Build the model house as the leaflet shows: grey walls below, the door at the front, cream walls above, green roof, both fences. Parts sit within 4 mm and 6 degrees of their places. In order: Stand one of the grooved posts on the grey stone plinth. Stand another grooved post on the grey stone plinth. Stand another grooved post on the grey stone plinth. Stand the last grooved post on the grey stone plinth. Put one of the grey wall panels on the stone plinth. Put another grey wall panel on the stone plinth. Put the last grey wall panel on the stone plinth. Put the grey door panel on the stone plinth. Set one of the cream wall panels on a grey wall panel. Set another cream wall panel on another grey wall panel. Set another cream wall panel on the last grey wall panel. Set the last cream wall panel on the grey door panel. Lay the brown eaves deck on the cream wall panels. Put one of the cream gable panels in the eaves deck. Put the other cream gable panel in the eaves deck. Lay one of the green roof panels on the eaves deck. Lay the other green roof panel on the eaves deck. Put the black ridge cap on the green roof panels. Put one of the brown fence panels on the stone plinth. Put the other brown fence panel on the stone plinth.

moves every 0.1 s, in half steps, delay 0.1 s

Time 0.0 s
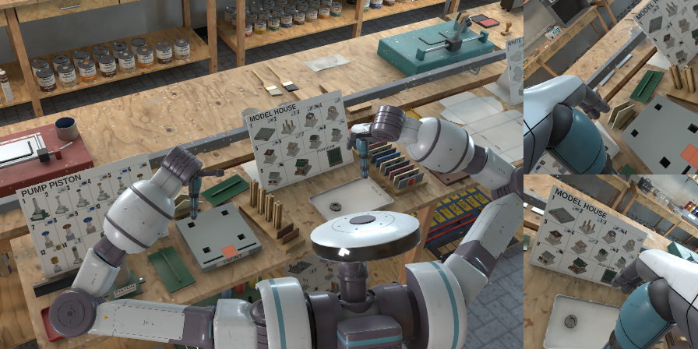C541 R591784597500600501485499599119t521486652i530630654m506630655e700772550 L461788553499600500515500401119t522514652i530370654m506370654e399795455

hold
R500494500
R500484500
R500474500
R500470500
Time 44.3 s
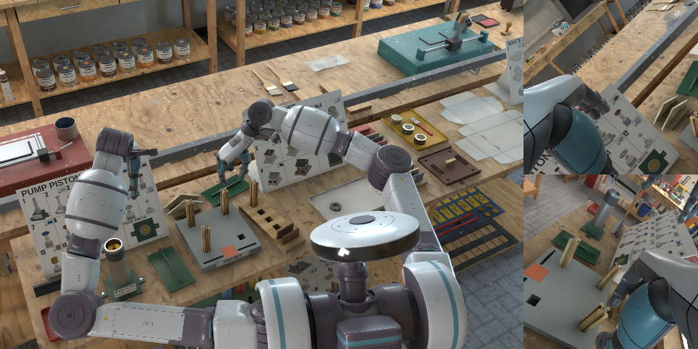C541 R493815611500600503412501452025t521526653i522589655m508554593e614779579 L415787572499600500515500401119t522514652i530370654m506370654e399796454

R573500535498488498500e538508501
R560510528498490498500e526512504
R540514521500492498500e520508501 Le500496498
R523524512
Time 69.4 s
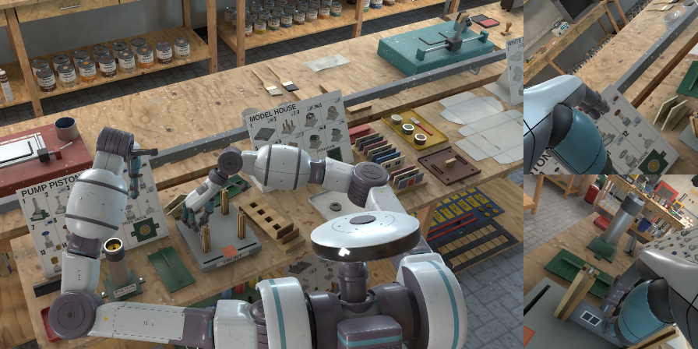C541 R461840575492600496413491451001t521548653i533569655m509569655e596795577 L415786572499600500515500401119t522514652i530370654m506370654e399795453

Re498500500
hold
hold
Rt500509497i500495498m500496498
R500502500t500503499i500498499m500498499
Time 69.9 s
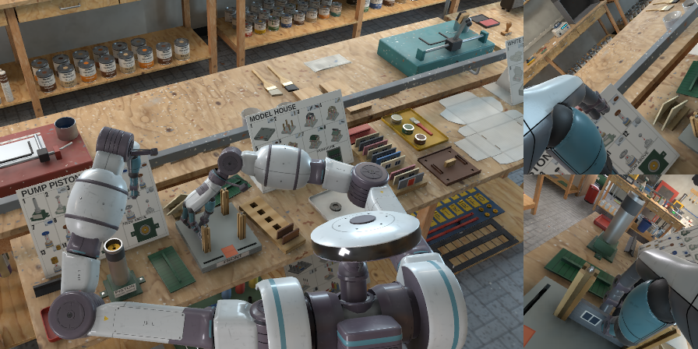C541 R461840575493600496413491451001t521548653i533569655m509569654e596795577 L415786572499600500515500401119t522514652i530370654m506370654e399795453

Rt500499500i500501500m500501500
hold
Rt500499500i499501500m500501500
Ri500501500m500501500
Rt500497500i500503500m500503500
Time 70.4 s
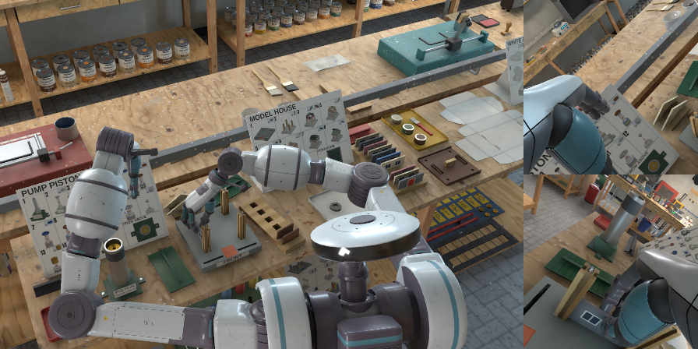C541 R461841575493600496413491451005t521545653i533571655m509571655e597795577 L415787572499600500515500401119t522514652i530370654m506370654e399795453

Rt500494500i500505500m500505500
Rt500495500i500504500m500504500
Ri500502500
Rt501503500i501498500m500497500
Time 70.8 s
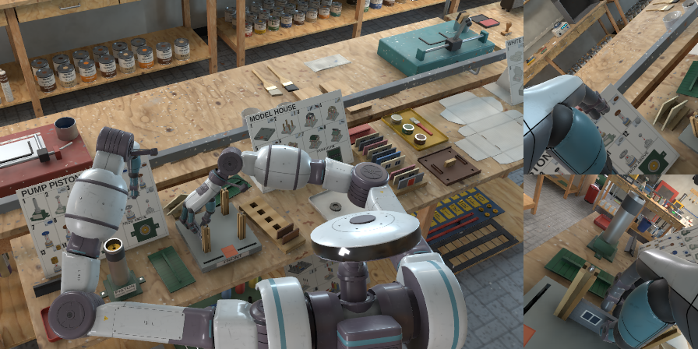C541 R461841575493600496413491451015t521540653i533575655m509575655e597795577 L415786572499600500515500401119t522514652i530370654m506370654e399795453

R500494500t501504499i500499499m500498499
R500488500t501508498i500497499m500497498
R500480500t500501500i500498500m500499500
R502472500t500503499i500499500m500498500
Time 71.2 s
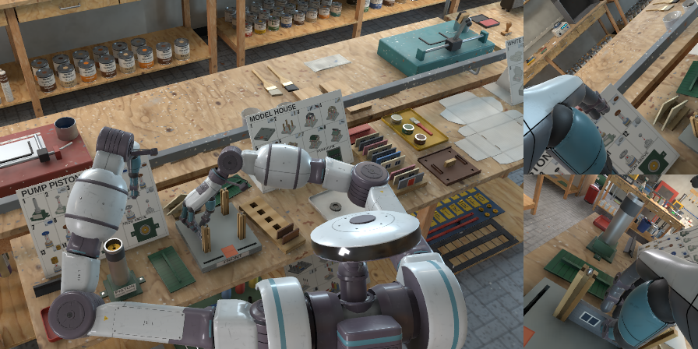C541 R461838575492600496413491451006t522546652i533573654m509572653e596794577 L415786572499600500515500401119t522514652i530370654m506370654e399795453

R508462505498502500500t501506498i500498499m500497499e506474502
R519456511498504500500t500499501i500500501m500500501
R538454523500510500500t500499500i500500501m499500500
R557458534500514500500t500502500i500498500m500498500
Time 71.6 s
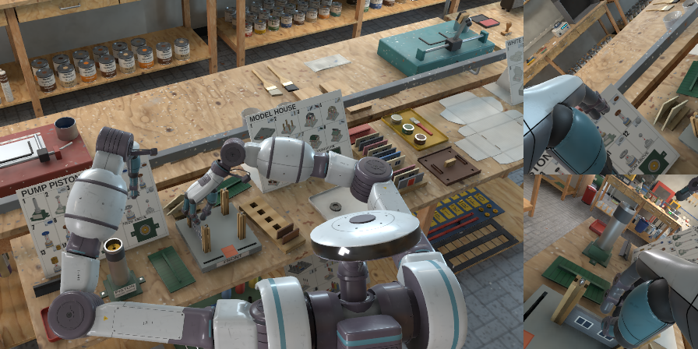C541 R465830578492600496411491454005t522547652i534572655m509571654e601788578 L415787572499600500515500401119t522514652i530370654m506370654e399795453

R575464547500520500500t500497501i500499500m500501500e581472512
R588472552500522500500e595474509 Le500506502
R592480556500524500500m500502501e597480505
R592482558500524500500e598480499
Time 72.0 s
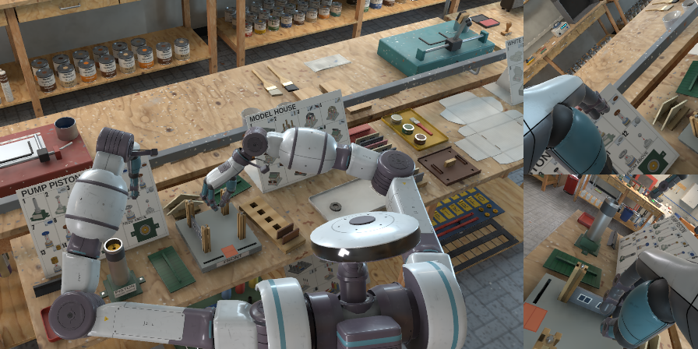C541 R482823589491600498405491469007t522544653i534571655m509572654e620783579 L415786572499600500515500401119t522514652i530370654m506370654e399795454

R594494558498524498500e592492498
R592494558498524500500e590492494
R592500558500524500500e590496490
R592496558502524500500e585490486
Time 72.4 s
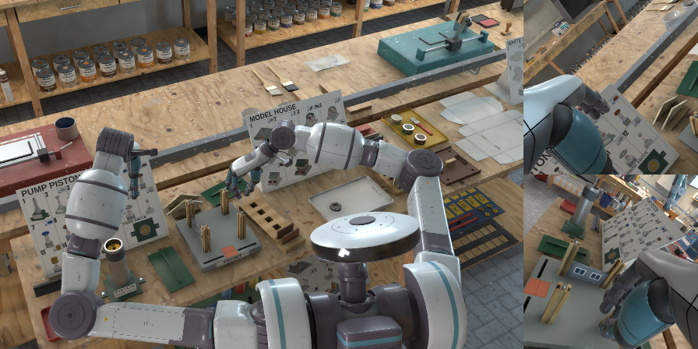C541 R502822601491600499401490486008t522544653i534571655m509572655e641781578 L415786572499600500515500401119t522514652i530370654m506370654e399796454

R594502556500524500500e581494484
R592502558500524500500e581494480
R592504558500524500500e577498479
R592504558500524500500e573498477
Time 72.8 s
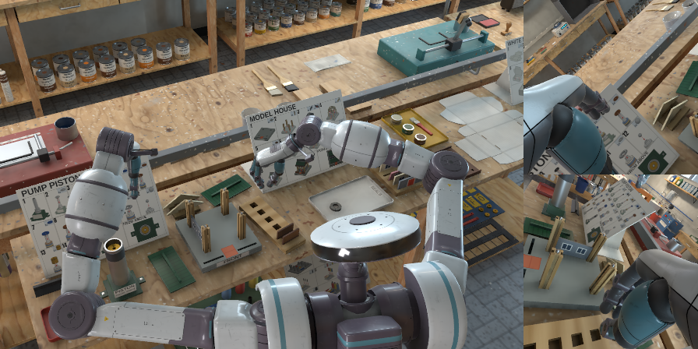C541 R522822613490599501401490504008t522544653i534571655m509572655e658780574 L415786572499600500515500401119t522514652i530370654m506370654e399796454

R592508558500524500500e570500475
R592506558500524500500e568502473
R592508558502524500500e562502474
R592510558502524498500e560500472
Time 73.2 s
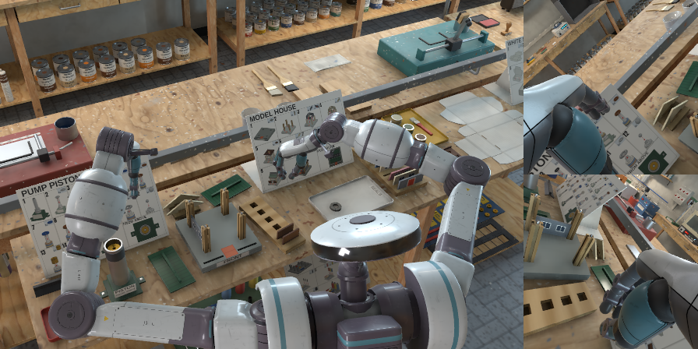C541 R542824625490599503403489522008t522544653i534571655m509572655e673781568 L415786572499600500515500401119t522514652i530370654m506370654e399796453

R592508558500524500500e556500472
R592506558500524500500e552502472
R592508558500524500500e548502473
R592506558502524500500e544498473
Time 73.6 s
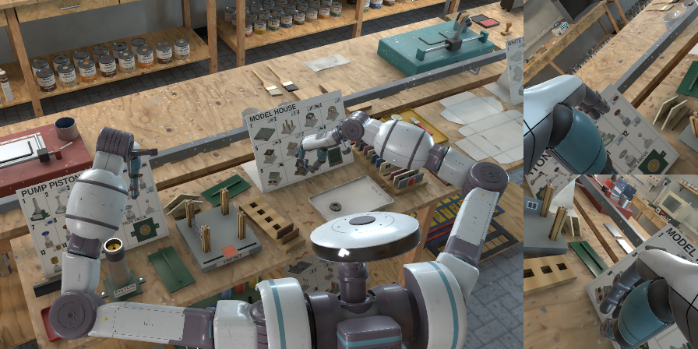C541 R562825638490599504408489539008t522544653i534571655m509572655e684781562 L415786572499600500515500401119t522514652i530370654m506370654e399796454

R592512558502524500500e542500473
R592510558502524500500
R592510558502524500500
R592508558502524500500
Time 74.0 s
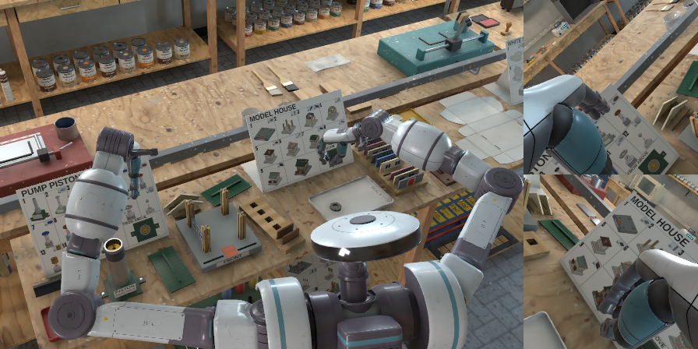C541 R582827650491599507417488554008t522544653i534571655m509572655e693783557 L415786572499600500515500401119t522514652i530370654m506370654e399795453

R590510556500524500500e527500480
R592510558502524500500e523496482
R590510558502524500500
R592512558502526500500
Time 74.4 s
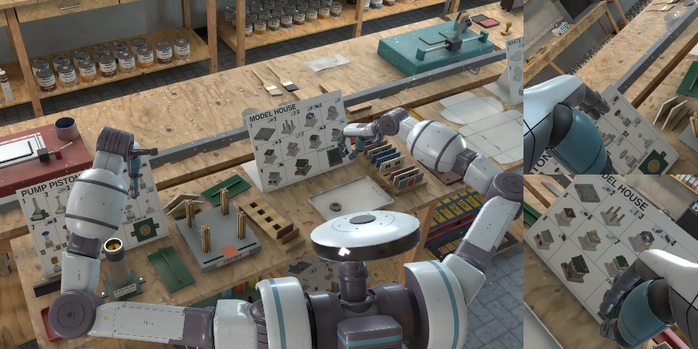C541 R604830663492599509429488569008t522544653i534571655m509572655e698783553 L415786572499600500515500401119t522514652i530370654m506370654e399795453

R592514558502526500500
R592512560502524500500e510500493
R592514558502524500500e509498491
R588514556502524500500e504500498
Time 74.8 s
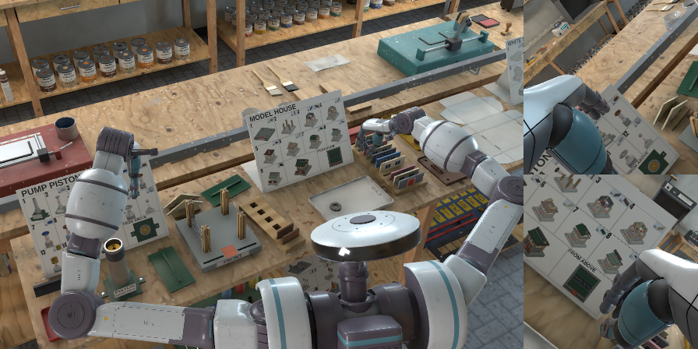C541 R622832674493599511441487580008t522544653i534571655m509572655e700785551 L416787572499600500515500401119t522514652i530370654m506370654e399796454

R580516551502522500500
R569518543502518498500
R553518534502514498500
R536518524502510500500
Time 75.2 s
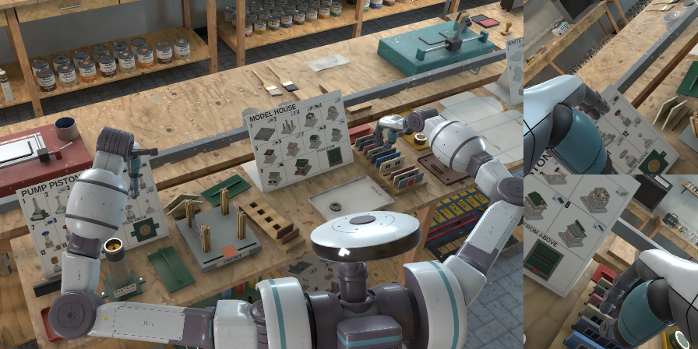C541 R637836683494599512452487587008t522544653i534571655m509572655e700786552 L416786572499600500515500401119t522514652i530370654m506370654e399796454

R519516511
R506512504
hold
R498502500
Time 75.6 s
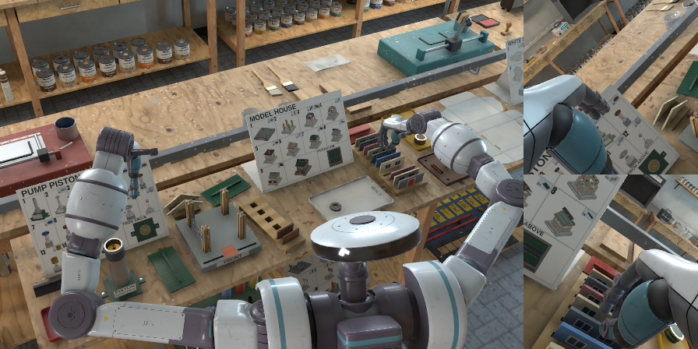C541 R639838685494599513454486588008t522544653i534571655m509572655e700788552 L416786572499600500515500401119t522514652i530370654m506370654e399796454

hold
hold
R500512500500502498500
R498524502
R498532502
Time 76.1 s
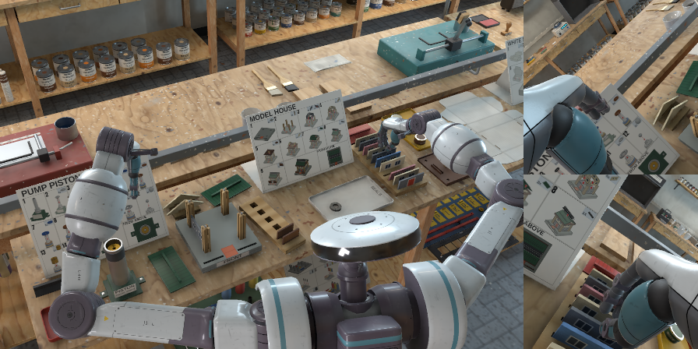C541 R639840685495599513455486588008t522544653i534571655m509572655e700788552 L415786572499600500515500401119t522514652i530370654m506370654e399796454

R500530502e498504502
R502522500
R502512498
hold
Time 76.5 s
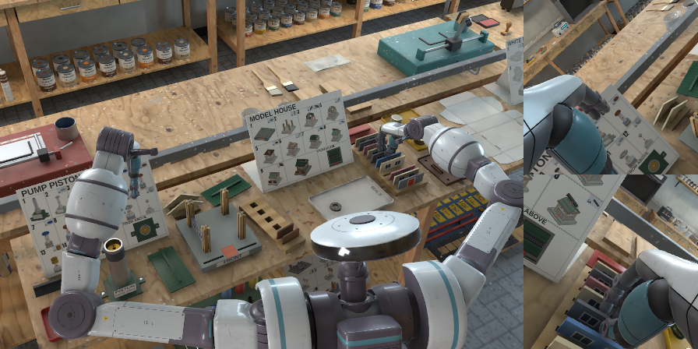C541 R639845685495599513455486588008t522544653i534571655m509572655e700789552 L415786572499600500515500401119t522514652i530370654m506370654e399796454

hold
hold
Rt500504500i500496500m500496500
R500502500t500505500i500495500m500495500
Rt500505500i500494500m500495500
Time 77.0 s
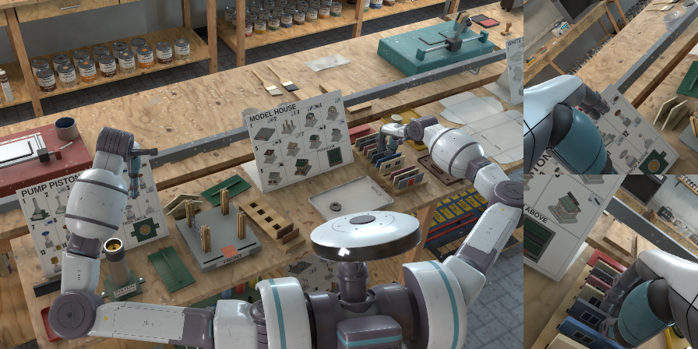C541 R639845685495599513455486588005t522545654i534570655m509570655e700789552 L415786572499600500515500401119t522514652i530370654m506370654e399796454

Rt500503499i500498499m500499499
Rt501509497i499497498m500497498
Rt501514495i498495497m499495497
hold
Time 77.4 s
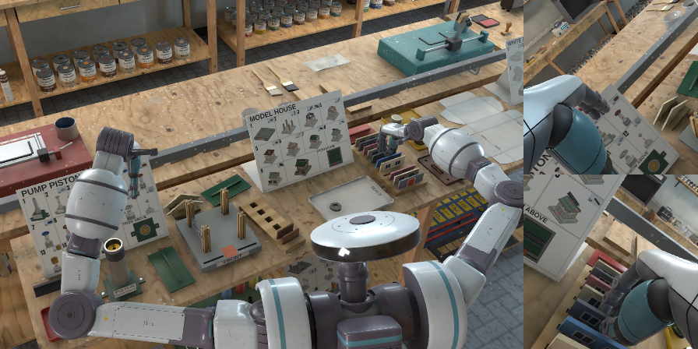C541 R639845685495599513455486588002t522547654i534569655m509569655e700789552 L415786572499600500515500401119t522514652i530370654m506370654e399796454

Rt501513496i499493498m499494497
hold
hold
R500498500
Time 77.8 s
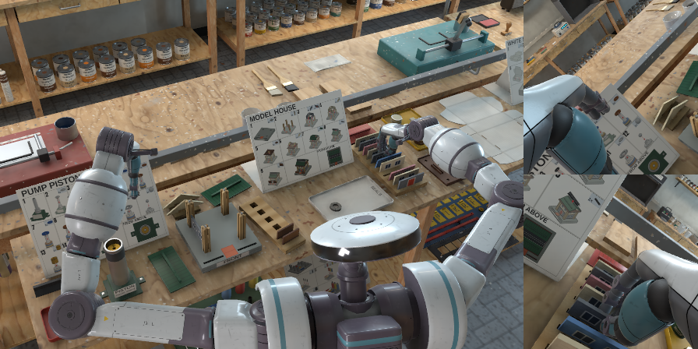C541 R639846685495599513455486588001t521547653i534569655m509569654e700789552 L415786572499600500515500401119t522514652i530370654m506370654e399796454

R500494500
R500488500
R500484500
R500480500
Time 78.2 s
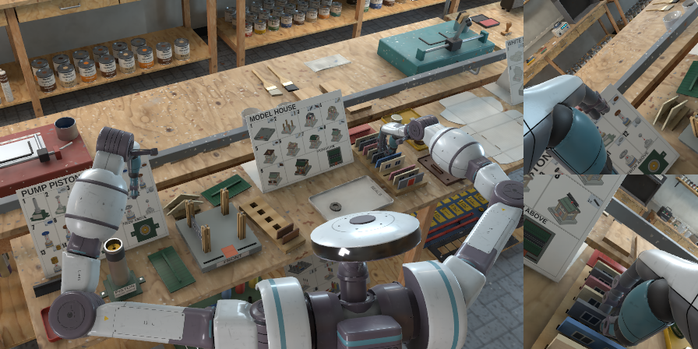C541 R639844685495599513455486588001t521547653i534568655m509569654e700789552 L416786572499600500515500401119t522514652i530370654m506370654e399796454

R498478498
R483474493
R467470484
R448468474
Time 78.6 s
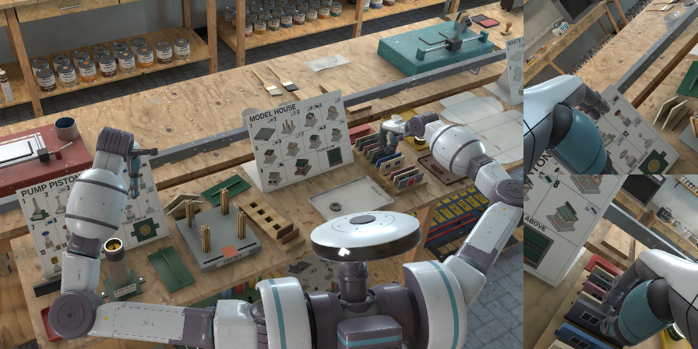C541 R637839684495599513455486588001t521547653i534568655m509569654e700787551 L416786572499600500515500401119t522514652i530370654m506370654e399796454

R433470465498498498500e498472498
R419470458
R411466454
R408472452
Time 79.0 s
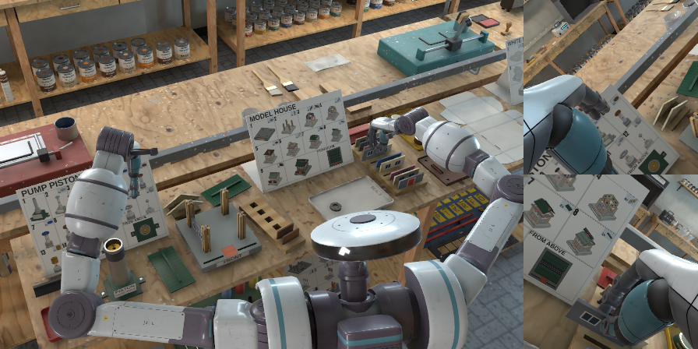C541 R622833676496599513454487588001t521547653i534568655m509569654e699782552 L415786572499600500515500401119t522514652i530370654m506370654e399795453

R406468452e485474511
R406470450498500500500e479472513
R406470450e477474514
R406472450498498500500e471476518
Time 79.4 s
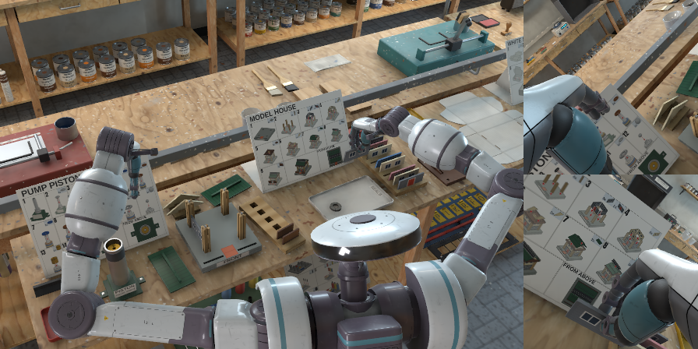C541 R602826666496599512454487588001t521547653i534568655m509569654e695777554 L416786572499600500515500401119t522514652i530370654m506370654e399795454

R406474452e467478520
R406472452e465476520
R406474450498500500500e459474523
R406472450e455472523
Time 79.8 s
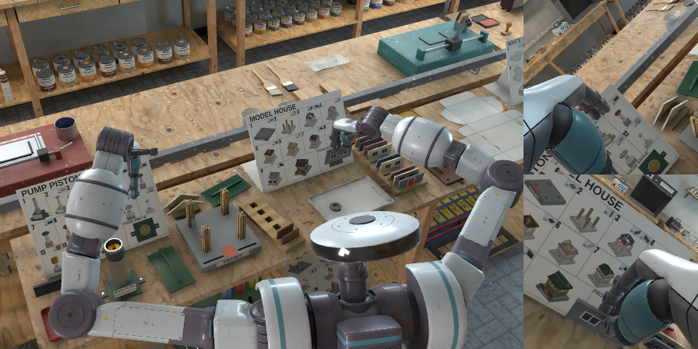C541 R582820656496599512454488588001t521547653i534568655m509569654e688771558 L415786572499600500515500401119t522514652i530370654m506370654e399795454

R406474450498500498500
R406474450t502514495i498493497
R404474453e446474524
R406474452e443470522
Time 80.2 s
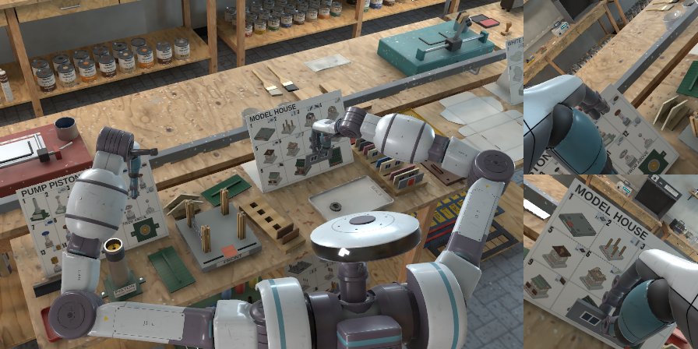C541 R562815646497599511454489588001t521547653i534568655m509569654e677766564 L415787572499600500515500401119t522514652i530370654m506370654e399796454

R406474450498498500500e437470522
R406476448e437472520
R406478450e429474521
R406476452e427474519
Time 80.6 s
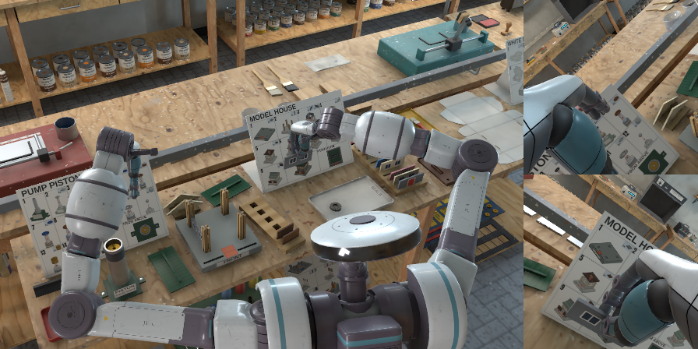C541 R542809635496599510453489588001t521547653i534568655m509569654e664760568 L415786572499600500515500401119t522514652i530370654m506370654e399796454

R406476452e425474517
R404476451e419474516
R404480449500500498500e417478514
R404482449e418478510
